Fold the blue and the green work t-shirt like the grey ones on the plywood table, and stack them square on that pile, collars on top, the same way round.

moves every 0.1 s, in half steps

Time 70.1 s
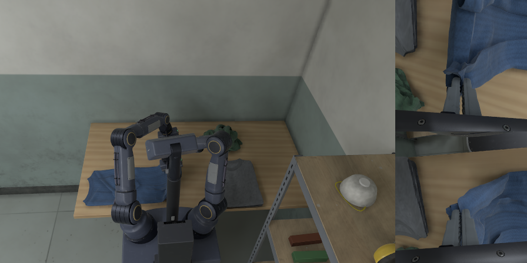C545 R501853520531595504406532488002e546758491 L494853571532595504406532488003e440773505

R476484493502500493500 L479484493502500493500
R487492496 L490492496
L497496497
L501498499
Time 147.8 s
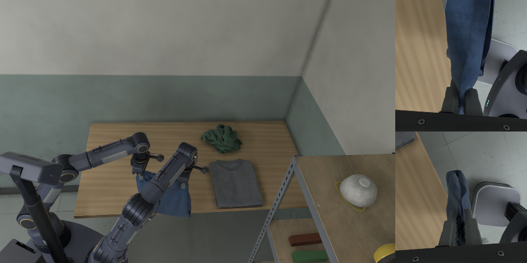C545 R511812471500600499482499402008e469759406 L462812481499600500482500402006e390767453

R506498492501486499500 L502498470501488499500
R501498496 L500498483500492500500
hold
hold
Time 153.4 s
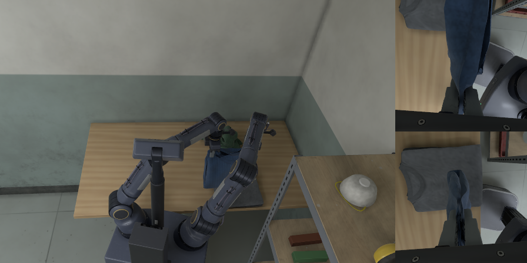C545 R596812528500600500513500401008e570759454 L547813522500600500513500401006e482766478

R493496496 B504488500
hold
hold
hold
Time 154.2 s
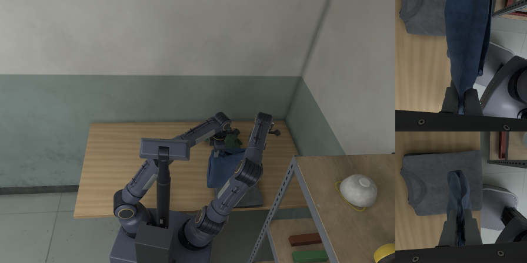C545 R599812529500600500513500401008e573759455 L549812522500600500513500401006e485766479

hold
hold
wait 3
R506498492 L506498492
R513498485 L513498485
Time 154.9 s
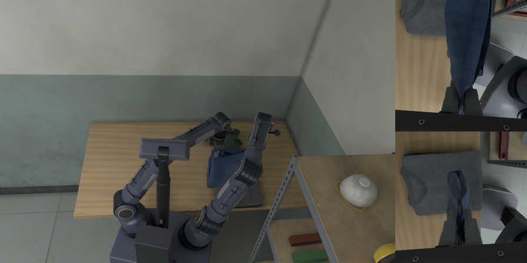C545 R599812528500600500513500401008e573759454 L550812522500600500513500401006e485766479

R522498476 L522500476
R527500471 L527500471
R532502467 L533502465
R534502464 L534502464
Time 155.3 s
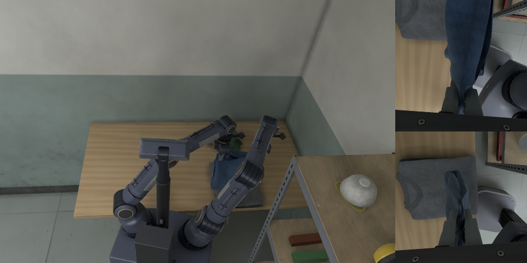C545 R605813523500600500513500401008e573759451 L556813516500600500513500401006e489769477

R536504462 L534506461
R534506461 L534508461499500499500
R532512461499500499500 L533514462
R530518462496500499500 L532518464496500499500
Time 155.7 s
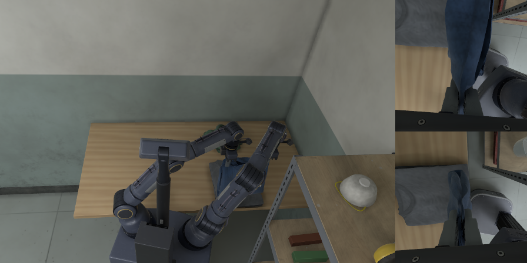C545 R613815515500600500513500401008e573759447 L564815509500600500513500401006e495772475

R527522468494498500500 L526522466
R523522472494498500500 L520524472496500499500
R516520476496500499500 L514520478496498499500
R510514482497500497500 L510514482496498499500
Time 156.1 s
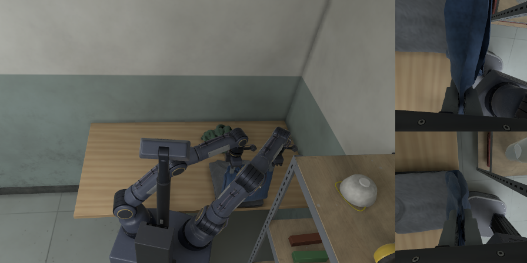C545 R619820509500600496513496401008e574759447 L569820503500600496513496401006e498774474

R504506490 L506508489
hold
hold
hold
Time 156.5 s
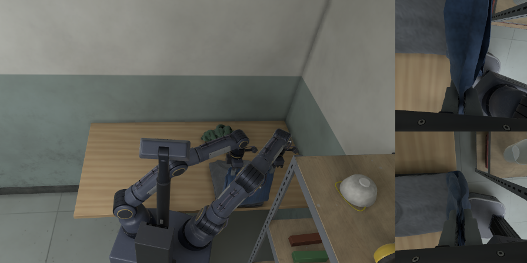C545 R620821508501600495513495401008e574759447 L570821501501600495513495401006e498775474

hold
hold
hold
hold
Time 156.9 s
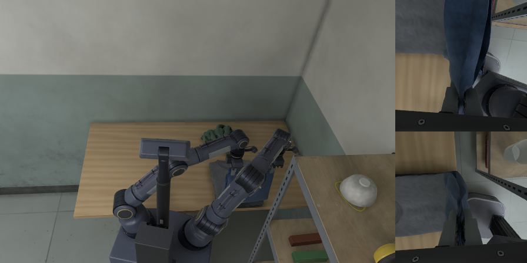C545 R620821508501600495513495401008e574759447 L570821502501600495513495401006e498775474

hold
hold
hold
hold
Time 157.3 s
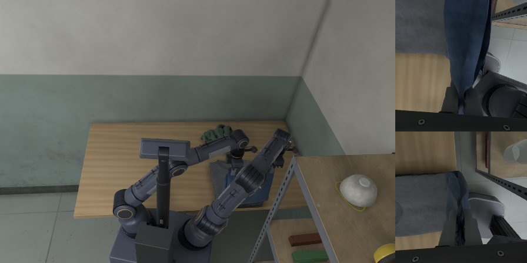C545 R620821508501600495513495401008e574759447 L570821502501600495513495401006e498775474

R493506501497500500500 L493506501497500500500
R489516505494500500500 L487516507494500500500
R486524514492498500500 L486524514492500500500
R487528521489498500500 L487528521490500498500
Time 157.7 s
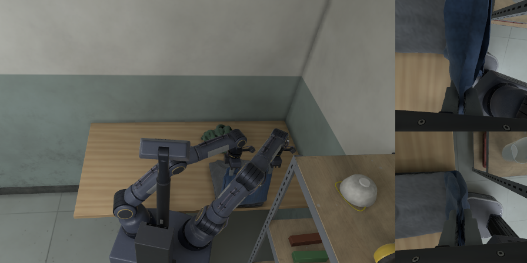C545 R618825510501600491513491401008e574759449 L569825504501600491513491401006e497774476

R490530530489500500500 L490530530490500498500
R491530537490500498500 L490530538490500498500
R491528542490500498500 L492528541490500498500
R492526544490500498500 L491526542490500498500
